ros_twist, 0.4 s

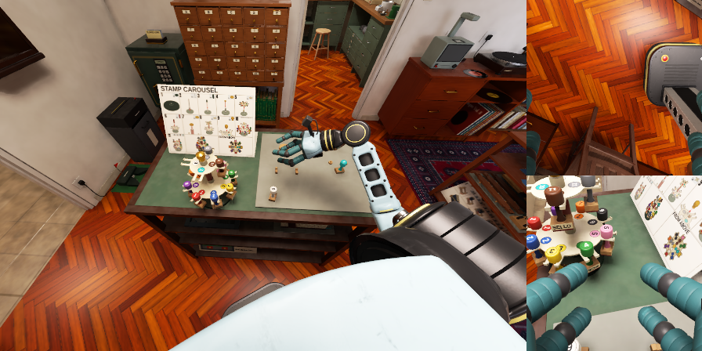R 469 -266 214, 57 67 -47, 76 -65 0, 36, tips 19 -26 132, 19 26 131, -19 26 131, -19 -26 131. L 292 449 399, 0 0 -100, 0 -100 0, 112, tips 19 66 131, 19 -66 131, -19 -66 131, -19 66 131. Base. Head -26 52. Camera 118 -32 622, 55 -27 -79, -44 -90 0

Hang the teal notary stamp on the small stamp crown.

right_twist: {linear: {x: -0.053, y: -0.258, z: -0.066}, angular: {x: 0.14, y: -0.16, z: -0.61}}
right_gripper: {position: 0.037}
right_thumb: {thumb_x: 0.000, thumb_y: 0.000, thumb_z: -0.003}
right_index: {index_x: 0.000, index_y: 0.000, index_z: 0.000}
right_middle: {middle_x: 0.000, middle_y: 0.000, middle_z: 0.000}
right_ring: {ring_x: 0.000, ring_y: 0.000, ring_z: 0.000}
left_twist: {linear: {x: 0.000, y: 0.000, z: 0.000}, angular: {x: 0.00, y: 0.00, z: 0.00}}
left_gripper: {position: 0.112}
left_thumb: {thumb_x: 0.000, thumb_y: 0.000, thumb_z: 0.000}
left_index: {index_x: 0.000, index_y: 0.000, index_z: 0.000}
left_middle: {middle_x: 0.000, middle_y: 0.000, middle_z: 0.000}
left_ring: {ring_x: 0.000, ring_y: 0.000, ring_z: 0.000}
cmd_vel: {linear: {x: 0.000, y: 0.000}, angular: {z: 0.000}}
head: {pan: 0.00, tilt: 0.00}
